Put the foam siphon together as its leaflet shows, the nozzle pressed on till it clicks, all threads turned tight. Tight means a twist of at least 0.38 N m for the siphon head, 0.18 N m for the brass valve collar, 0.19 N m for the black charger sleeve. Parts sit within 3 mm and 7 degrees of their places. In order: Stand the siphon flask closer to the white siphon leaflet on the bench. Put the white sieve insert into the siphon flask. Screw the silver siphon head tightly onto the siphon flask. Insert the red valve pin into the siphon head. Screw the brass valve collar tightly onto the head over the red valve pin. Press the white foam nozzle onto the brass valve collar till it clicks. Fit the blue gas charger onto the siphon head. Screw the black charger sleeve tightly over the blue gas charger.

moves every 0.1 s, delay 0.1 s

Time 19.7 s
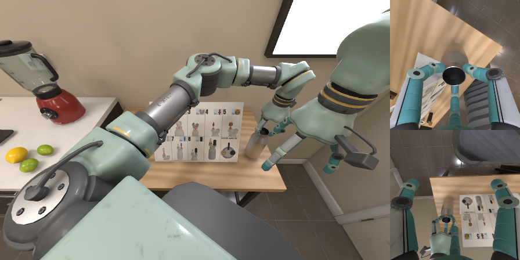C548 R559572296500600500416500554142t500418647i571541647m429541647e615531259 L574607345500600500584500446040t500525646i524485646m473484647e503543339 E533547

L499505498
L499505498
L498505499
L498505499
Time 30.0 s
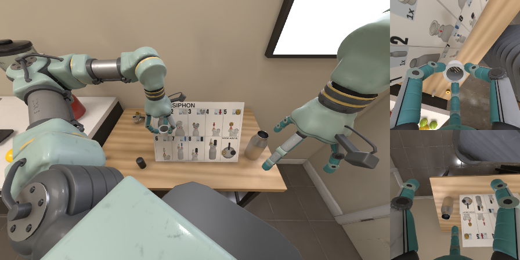C548 R560572297500600500416500554142t500418647i571541647m429541647e616531259 L474595341500600500584500446042t500529646i525485646m474486646e407537338 E533547

L583484501
L583485500
L584487500
L584487501
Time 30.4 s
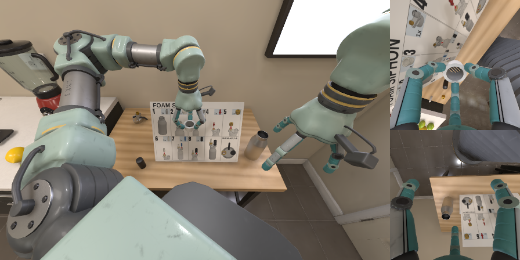C548 R559572297500600500416500554142t500418647i571541647m429541647e616531260 L500590342500600500584500446042t500529646i525485646m474486646e434530348 E533547

L584488501
L584489501
L584491501
L583493502m512505496
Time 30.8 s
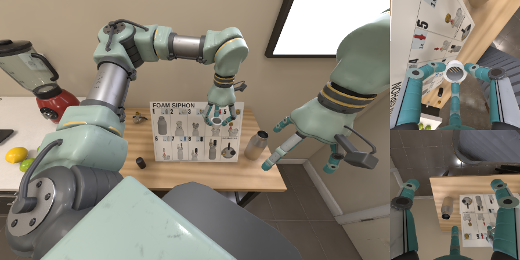C548 R559572296500600500416500554142t500418647i571541647m429541647e616531260 L523587343500600500584500446042t500529646i525485646m474486646e453527350 E533547

L583496502
L582500502501500500500
L577506502
L569512502
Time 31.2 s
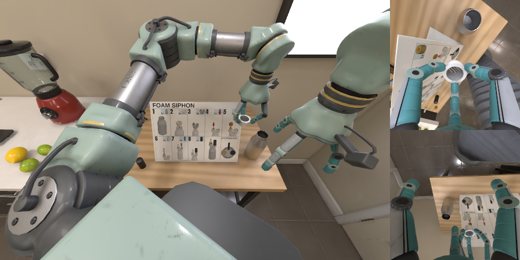C548 R559572296500600500416500554142t500418647i571541647m429541647e616530260 L553586344499600499584500446042t500529646i526486646m475485646e486526344 E533547

L555520502
L540526502
L524527502
L512524501
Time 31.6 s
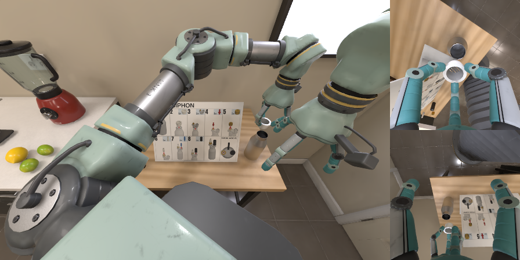C548 R559572296500600500416500554142t500418647i571541647m429541647e615530260 L570591345499600500584501446042t500529646i526486646m475485646e499530339 E533547

L505515500
hold
L499502499
hold
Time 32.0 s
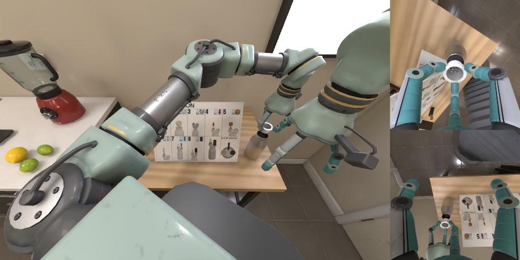C548 R559572296500600500416500554142t500418647i571541647m429541647e615530259 L573598345499600500584501446042t500529646i526486646m475485646e503535338 E533547

hold
Li488506495m511507496
hold
hold
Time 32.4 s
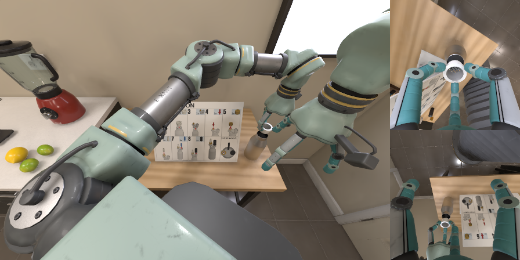C548 R559572296500600500416500554142t500418647i571541647m429541647e615531260 L573598345500600500584501446042t500529646i525486646m474486646e503535338 E533547

L498499499
L497499499
hold
hold
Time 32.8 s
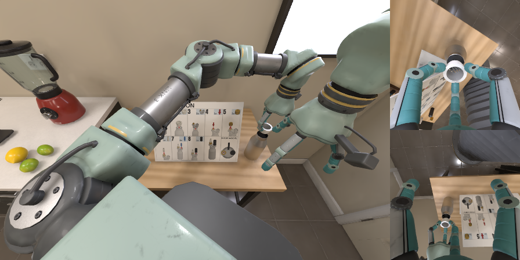C548 R559572296500600500416500554142t500418647i571541647m429541647e615531260 L573598345500600500584501446042t500529646i525485646m474486646e503535338 E533547

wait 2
L499499499
L501500499500500499500
L501501499
L501503499
L500505499
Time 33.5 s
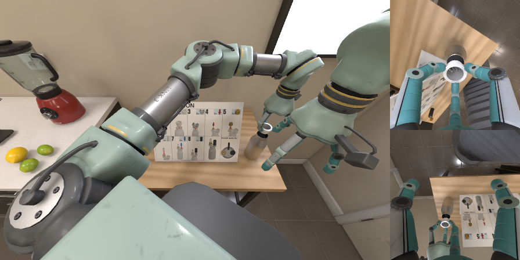C548 R559572296500600500416500554142t500418647i571541647m429541647e616531260 L573598345500600500584500446042t500529646i525485646m474486646e503535338 E533547

L499506499
L499506499
L498505499
L498505499i489506496m512505496
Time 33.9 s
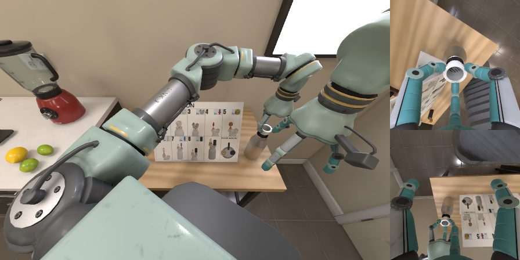C548 R559572296500600500416500554142t500418647i571541647m429541647e615531260 L574601345500600500584500446042t500529646i525485646m474486646e503537338 E533547

L498506499
L499506499
L499506499
L499506499
